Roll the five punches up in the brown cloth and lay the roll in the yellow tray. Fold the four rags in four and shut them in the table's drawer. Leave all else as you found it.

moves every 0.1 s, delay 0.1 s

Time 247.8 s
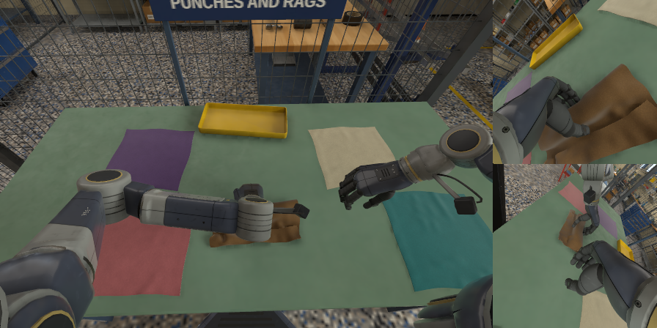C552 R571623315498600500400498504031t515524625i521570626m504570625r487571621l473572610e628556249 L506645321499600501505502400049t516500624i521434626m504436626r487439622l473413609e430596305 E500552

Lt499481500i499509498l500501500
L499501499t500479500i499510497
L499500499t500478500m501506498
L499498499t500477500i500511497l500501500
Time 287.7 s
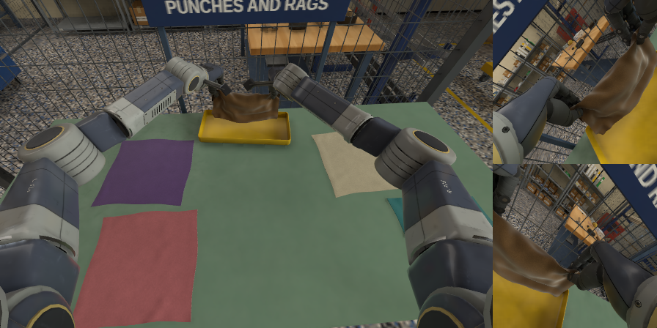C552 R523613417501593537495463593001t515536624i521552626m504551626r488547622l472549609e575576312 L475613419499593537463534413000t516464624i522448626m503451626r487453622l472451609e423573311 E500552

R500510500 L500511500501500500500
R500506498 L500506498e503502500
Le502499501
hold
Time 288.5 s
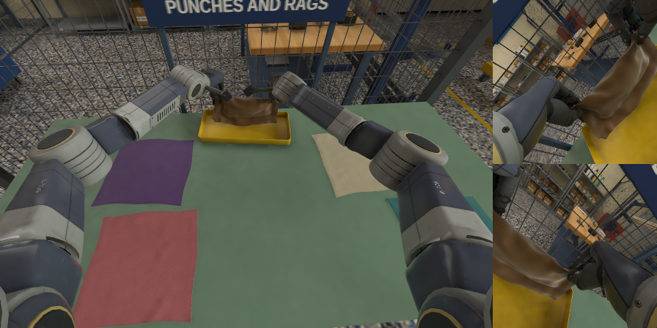C552 R523617418501593537495463593001t515536624i521552626m504551626r488547622l472549609e574577312 L475617419499593537463535414000t516464624i522448626m503451626r487453622l472451609e423574311 E500552

hold
hold
hold
hold
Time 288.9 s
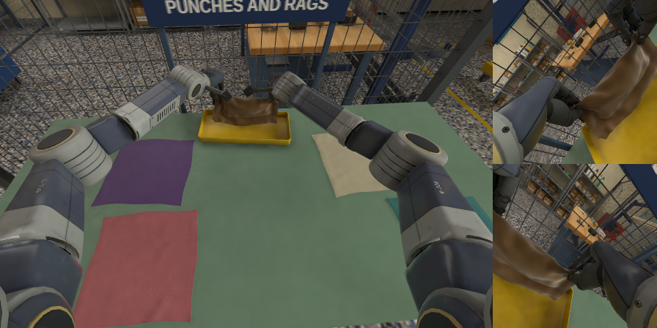C552 R523617418501593537495463593001t515536624i521552626m504551626r488547622l472549609e574577312 L475617419499593537463535414000t516464624i522448626m503451626r487453622l472451609e423574311 E500552

hold
hold
hold
hold
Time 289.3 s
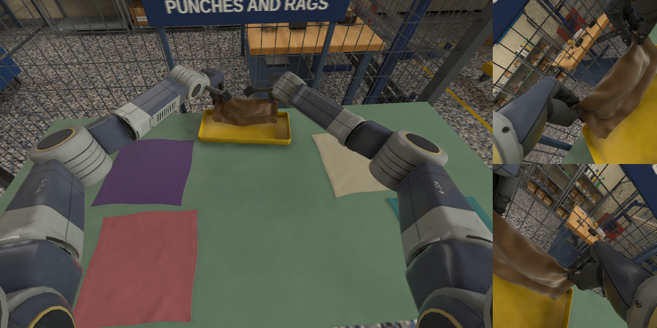C552 R523617418501593537495463593001t515536624i521552626m504551626r488547622l472549609e574577312 L475617419499593537463535414000t516464624i522448626m503451626r487453622l472451609e423574311 E500552

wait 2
R500500498 L500500498
R500501498 L500501498
R500503498 L500503498
R501503498 L500503498
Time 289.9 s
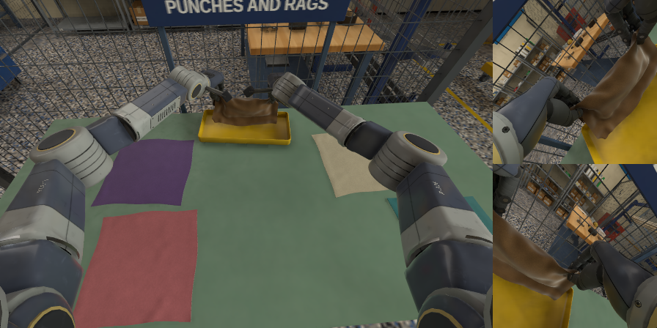C552 R523618418501593537495463593001t515536624i521552626m504551626r488547622l472549609e574578312 L475618420499593537463535414000t516464624i522448626m503451626r487453622l472451609e424575311 E500552

R501504498 L500504498
R501505498 L500505497
R500506497 L500505496
R500505495 L500505495
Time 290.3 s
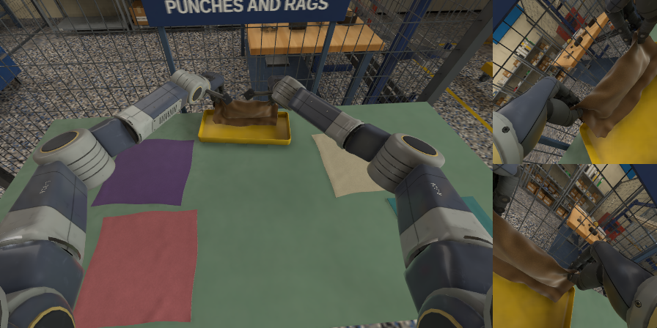C552 R523621418501593537495463593001t515536624i521552626m504551626r488547622l472549609e573580311 L475621419499593537463535414000t516464624i522448626m503451626r487453622l472451609e424576310 E500552

R500504493 L500505493
R500504492 L500504491
R500504492 L499503491
R500503491499500500500 L500503491499500500500
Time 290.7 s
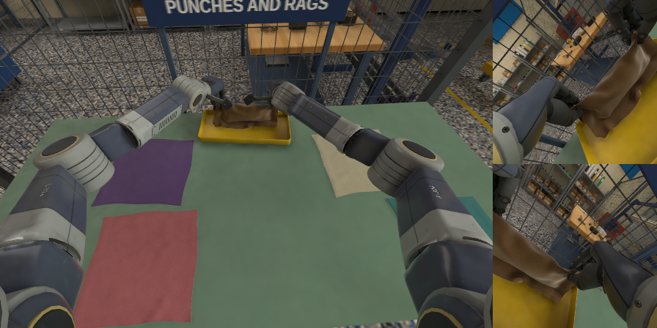C552 R523623416501593537495463593001t515536624i521552626m504551626r488547622l472549609e575582310 L475623417499593538463535414000t516464624i522448626m503451626r487453622l472451609e422578309 E500552

R500503491 L500503491
R500503492 L500503491
R500504492e501500500 L499504491
R500504491499500500500 L500503491499500500500
